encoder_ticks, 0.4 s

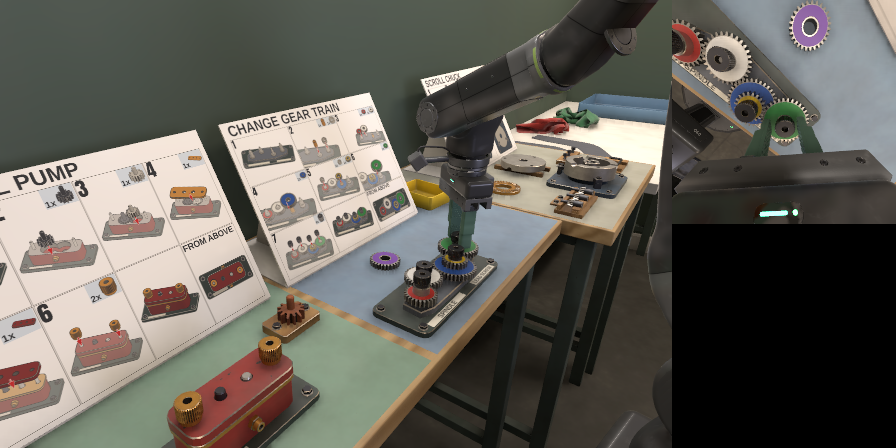R joints 9 26 92 0 62 112, 486 -131 70, 0 0 -100, 87 -50 0, 36. Torso joints 377. Camera 57 524 442, 69 -59 -42, -65 -76 -1
2146,2345,3091,2047,2756,3317,36,377

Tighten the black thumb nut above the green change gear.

2147,2345,3091,2047,2755,2717,36,377
